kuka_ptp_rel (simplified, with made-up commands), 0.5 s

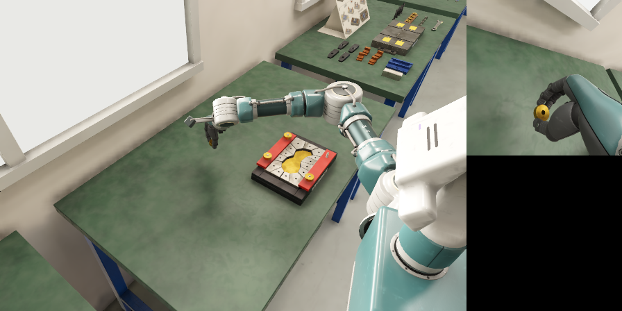R joints 90 66 -97 91 53 -76 83, 592 -431 950, 0 0 -100, 63 -77 0, 21, tips 16 28 124, 24 64 125, 6 66 125, -10 42 56, -22 41 51. Torso joints 690. Base. Camera 223 336 1696, 26 -68 -69, -93 -38 2

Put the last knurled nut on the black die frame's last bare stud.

PTP_REL {A1 -1.75, A2 13.37, A3 1.79, A4 14.19, A5 -2.17, A6 -8.10, A7 10.18}
GRIP(6.8)
